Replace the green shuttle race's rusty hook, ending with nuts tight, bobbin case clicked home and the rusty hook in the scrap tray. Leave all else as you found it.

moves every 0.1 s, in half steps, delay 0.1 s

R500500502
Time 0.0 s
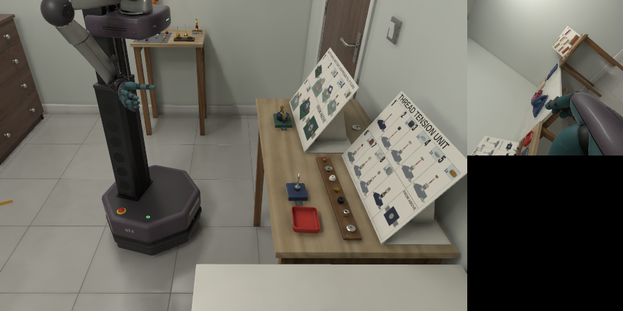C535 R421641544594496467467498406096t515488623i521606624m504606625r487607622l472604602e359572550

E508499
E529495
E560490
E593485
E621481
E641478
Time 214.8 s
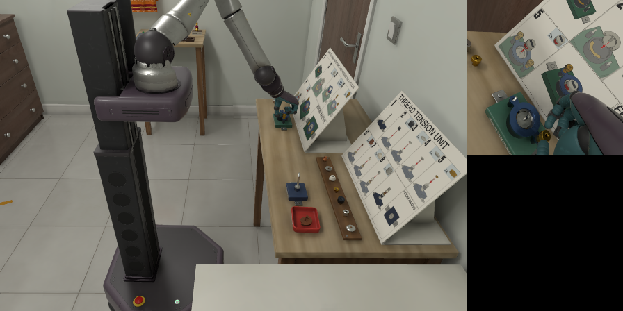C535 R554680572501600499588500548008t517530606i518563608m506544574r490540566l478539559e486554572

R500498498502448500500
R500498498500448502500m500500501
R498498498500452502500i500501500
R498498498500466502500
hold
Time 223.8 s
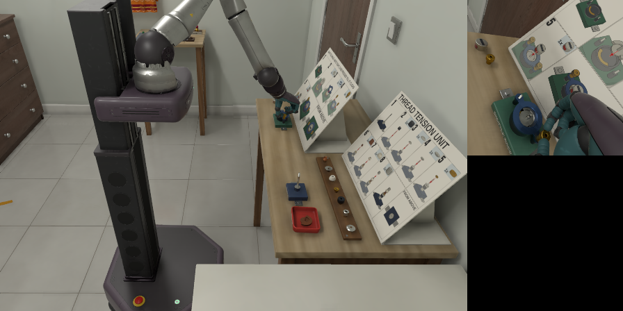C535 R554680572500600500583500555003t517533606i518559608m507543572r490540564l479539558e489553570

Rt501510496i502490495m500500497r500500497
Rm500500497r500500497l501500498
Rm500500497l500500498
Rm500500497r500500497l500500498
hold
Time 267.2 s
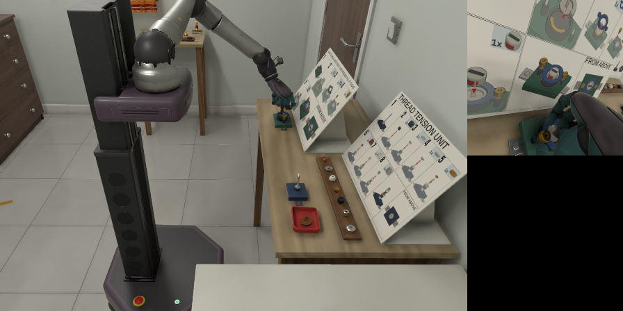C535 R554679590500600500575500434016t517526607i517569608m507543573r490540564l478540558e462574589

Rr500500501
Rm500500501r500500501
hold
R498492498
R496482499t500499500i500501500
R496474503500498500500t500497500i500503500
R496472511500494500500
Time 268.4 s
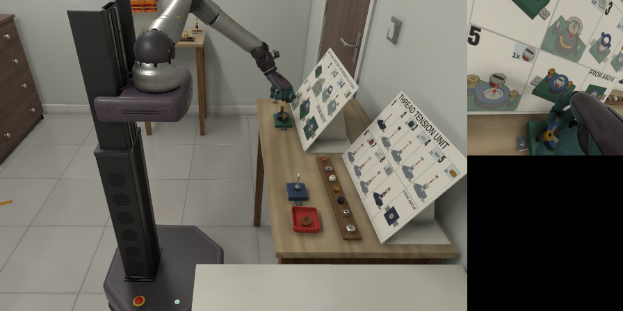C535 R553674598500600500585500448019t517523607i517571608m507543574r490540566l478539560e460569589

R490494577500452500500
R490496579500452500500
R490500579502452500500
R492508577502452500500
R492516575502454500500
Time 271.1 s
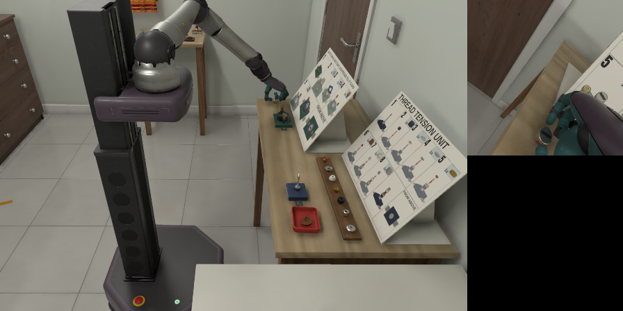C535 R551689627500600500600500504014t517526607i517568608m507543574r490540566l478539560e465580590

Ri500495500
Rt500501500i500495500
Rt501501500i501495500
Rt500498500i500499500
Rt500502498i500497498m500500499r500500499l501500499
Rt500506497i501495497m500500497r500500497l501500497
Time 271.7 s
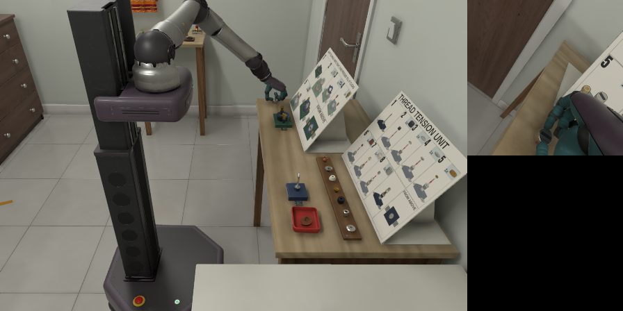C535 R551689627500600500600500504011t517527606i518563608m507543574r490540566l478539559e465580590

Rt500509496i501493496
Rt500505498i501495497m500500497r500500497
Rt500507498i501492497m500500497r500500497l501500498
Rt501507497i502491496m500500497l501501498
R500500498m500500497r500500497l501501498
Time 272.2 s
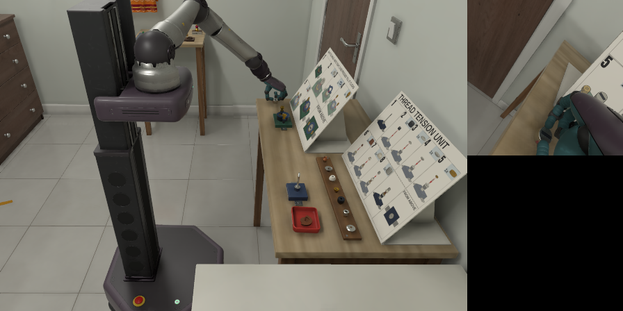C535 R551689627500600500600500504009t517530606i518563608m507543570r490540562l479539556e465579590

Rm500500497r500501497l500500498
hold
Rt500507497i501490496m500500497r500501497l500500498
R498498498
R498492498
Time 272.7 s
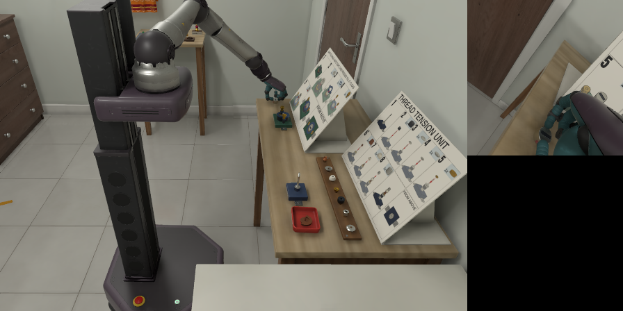C535 R551689627500600500600500504009t518530606i518563608m507543565r490541558l479540553e465579590

R498482498m500501498r500501499l500501499
R498468498
R498462498
R499464496m500501499r499501499l500501499
R500472498
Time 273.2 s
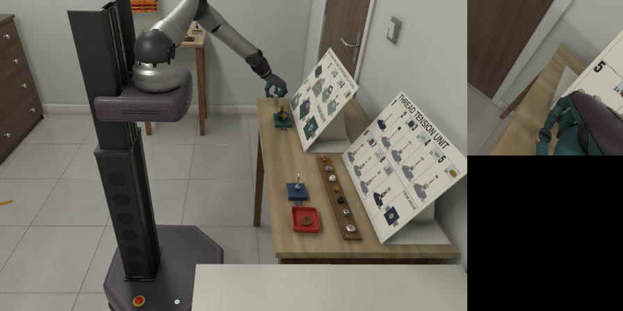C535 R551685627500600500600500504009t518530607i518562608m507544563r490542557l478541552e464576589

hold
hold
hold
hold
R498486498
R497474496t499506496i501492496r500501500
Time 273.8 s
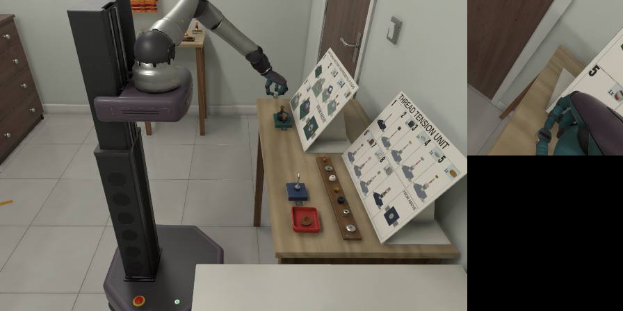C535 R551682627500600500600500504009t518530607i518562608m507545563r489542556l478542551e464574589

R497460494t499503497i501495497
R498454488t499502498i501496498
R500452467502500500500m500500501l501500501
R503454440504502499500r500500501
R505462407
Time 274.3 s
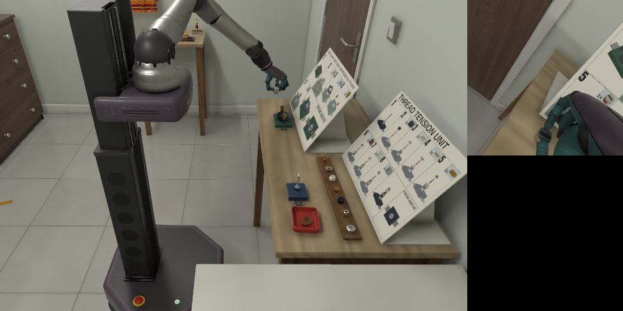C535 R551675625500600500600500504009t518530607i518563608m507545563r490543556l478542551e463568588

R506472381504504501500
R507484362506504501500
R507492354506506501500
R508500358506506501500t499502498i501495497l500499500
R506508369506504501500
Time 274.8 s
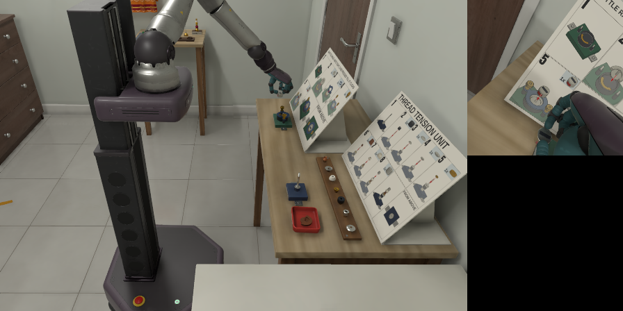C535 R553670600500600504600500501009t518530607i518563608m507545564r490543557l478542552e469552580

R506518389504504501500
R502526414
R500530447502502502500
R499530472
hold
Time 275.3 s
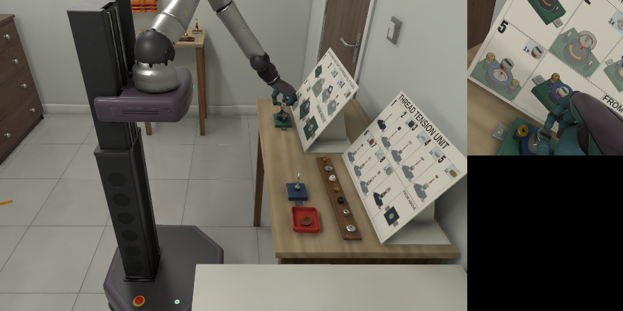C535 R554675582499600507600501498009t518530607i518563608m507545564r490543557l478541552e477551575

hold
R498502498
R498500498
hold
hold
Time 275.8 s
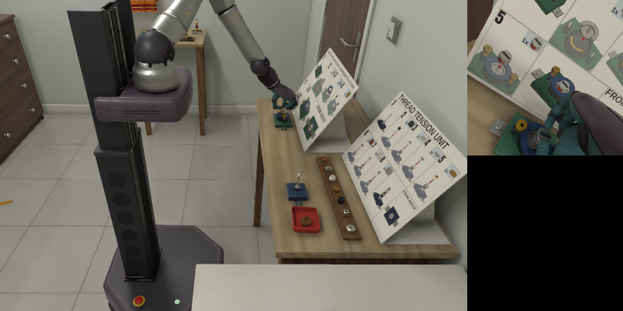C535 R554677581499600507600501498009t518530607i518563608m507545564r490543557l478541552e478552576

R500502498500500498500
R500504498502502498500
R500508498
R498510498
R498512498
R498514498i501494498
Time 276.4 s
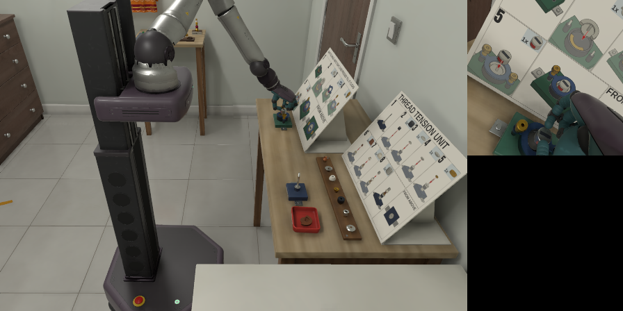C535 R554678581500600508600500497009t517530606i518563608m507545564r490543557l478541552e478553577

R498518498t500503499i501493498r500500499
R498520498t500504499i501492497l500501499
R498520500t500505499i501491497m500500499
Ri501491496
Rt500506497
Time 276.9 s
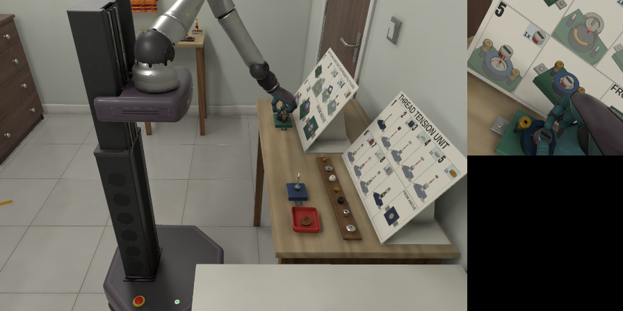C535 R554681581500600508600500498009t517529607i518562608m507545563r490543556l478542551e478556578

Rt501508496i502491496
hold
hold
R498502498t500509495i501490495
R498504498
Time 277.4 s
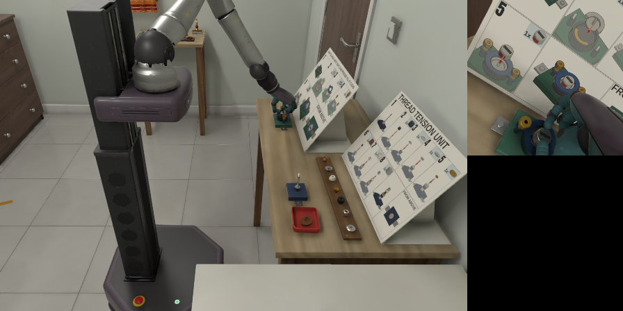C535 R554681581500600508600500497009t518529607i519562608m507545563r490543556l478542551e478556578

R498508498
R500510498
R500514498
R499516496
R500516498
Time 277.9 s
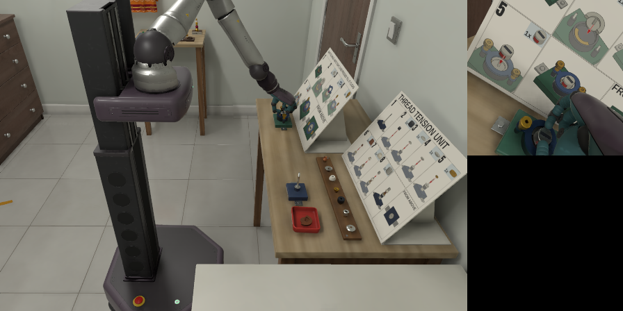C535 R554681581500600508600500498010t518530606i518563607m507545563r490543556l478542551e478556578

R500516498
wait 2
R500512498
R500508498
R500504498
R500500498
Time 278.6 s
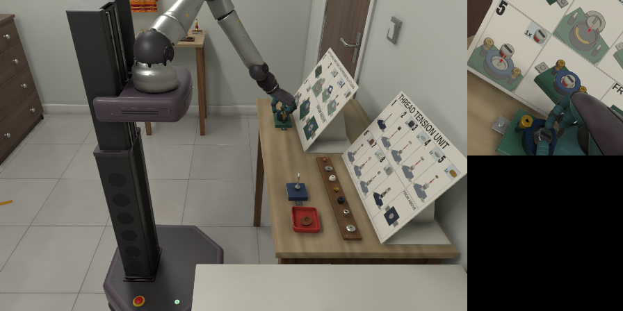C535 R554682581500600508600500497010t518530606i518563607m507545563r490543556l478542551e478557578

R500496498
R499494496
R499494496
hold
Rt500506497i501493497
Rt500507496i501492496
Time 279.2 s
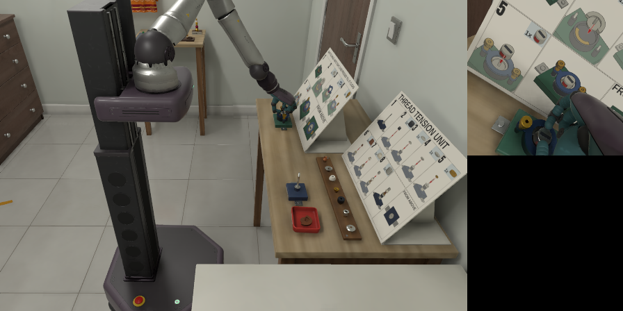C535 R554681581500600508600500498009t518529607i518562608m507545563r490543556l478542551e478556578

Rt501509495i502491495
Rt501510495i502490495
Rt500505498i501495498
R500496498t499500500i499500500
Rt499498500i499502500
Rt499495500i499505500
Rt499493501i499508499m500499503r500499502l500499501
Rt500496499m500499507r500498504l501498505
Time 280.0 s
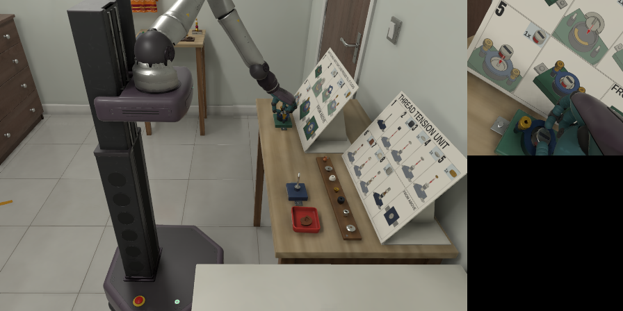C535 R554681581500600508600500497014t517526607i517565608m507545563r490543556l478542551e478556577

Rt500499499i500503500m500498507l501499503
Rm500499507r500499507l501498506
R498492498m500500505r500499505
R498482498r500499504
R498478498r500500502l500500502
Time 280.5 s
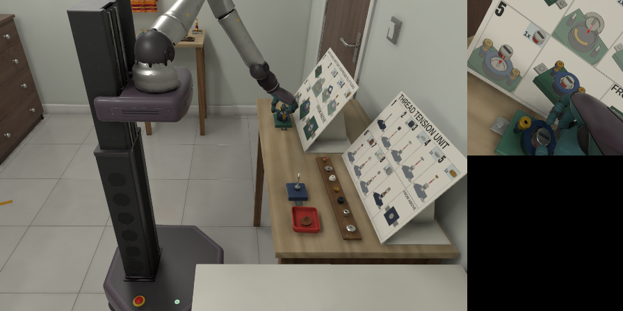C535 R554680581500600508600500497018t517524607i517570608m507543573r490540564l478539558e478555577

hold
Rm500500501r500500501e506490491
hold
R500490498t498490502i498510502
R498474498t499486511i498519515
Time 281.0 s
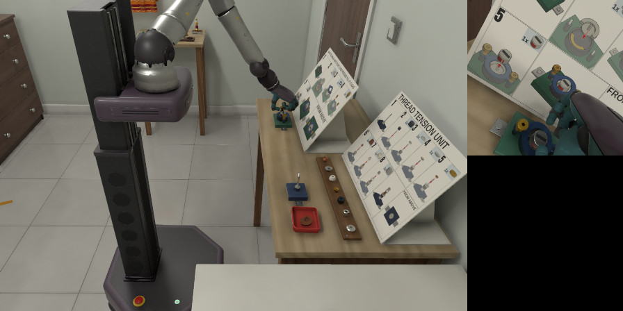C535 R554678581500600508600500497018t517524607i517570608m507544574r490540566l478539559e479552576

R495454495502498498500t499478516i498531516
R488430492503496493500t498472513i500524511
R477422484505494485500t501478506e458442483
R460430473509492474500t501488501i501505499e448452493
R448444463513488463500t500496500
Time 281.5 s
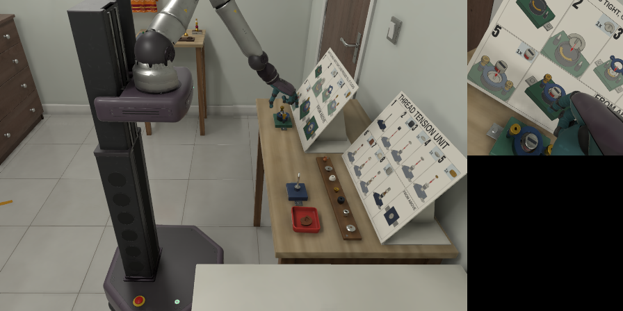C535 R552667580505599510600495500068t516490623i515603624m507544574r490540566l478539559e473543572

R441456458516486456500t499498500i500503500
R439464456518486454500
R437466455518486454500
R439468455518486454500
R441470458516486456500
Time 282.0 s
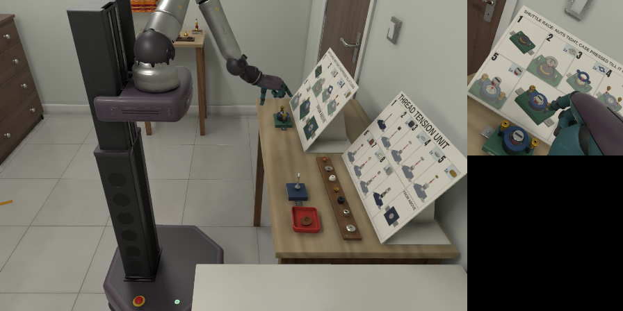C535 R542659572532592522594466507072t515487623i515606624m507544574r490540566l478539559e464544577

R448474463515486461500e478568545
R455478468512488467500
R465484476509492474500
R476490482507494482500e505538515
R484494489506496489500e513522506
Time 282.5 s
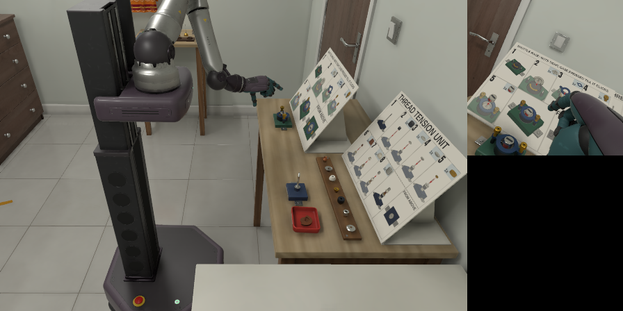C535 R533653566551580532582444510072t515488623i515606624m507544574r490540566l478539559e461556584

R492496491e514512501
R495498493503498495500e511508502
Re505506503
hold
R498498498
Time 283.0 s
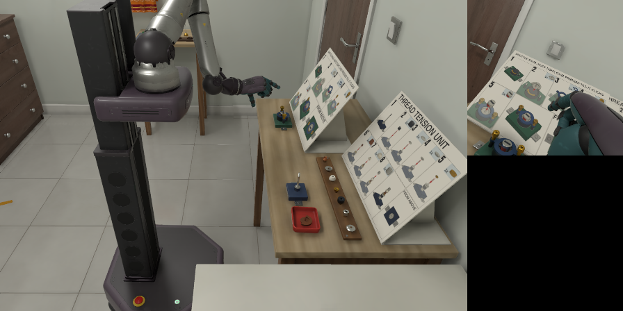C535 R532653565554577535580440510072t515488623i515606624m507544574r490540566l478539559e463558584

hold
hold
hold
hold
hold
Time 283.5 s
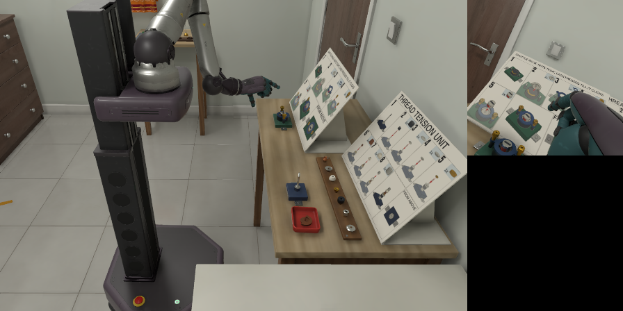C535 R532653565554577535579440510072t515488623i515606624m507544574r490540566l478539559e463558584

hold
hold
hold
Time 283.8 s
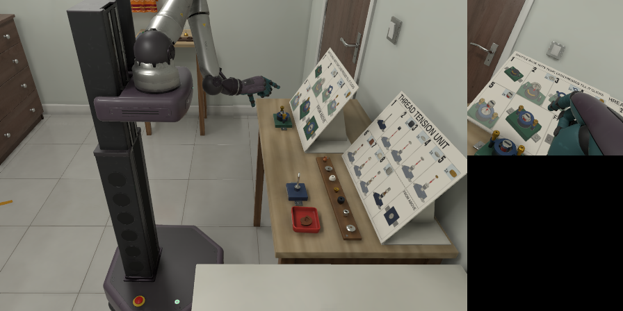C535 R532653565554577535579440510072t515488623i515606624m507544574r490540566l478539559e463558584

hold
hold
hold
hold
hold
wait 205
done
